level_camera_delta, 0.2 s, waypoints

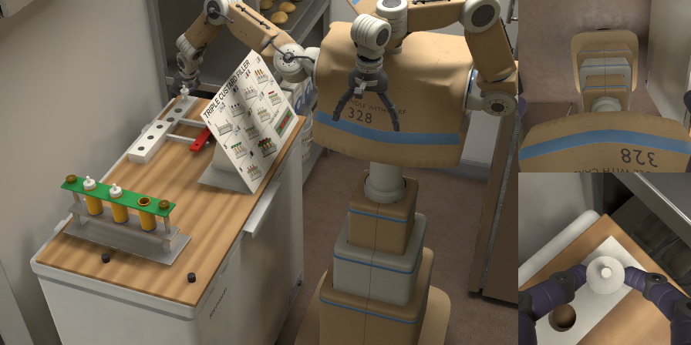R -333 1313 2120, -21 83 51, 92 0 39, 26, tips 0 -21 146, 0 21 146. L 208 955 1371, 0 100 0, -93 0 36, 126, tips 0 75 146, 0 -74 147. Base. Camera 1390, -3 63 78, 100 5 0

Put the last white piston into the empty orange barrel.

R500480500500500500485t500513495i500482493 L500500500500500500500 B500500500
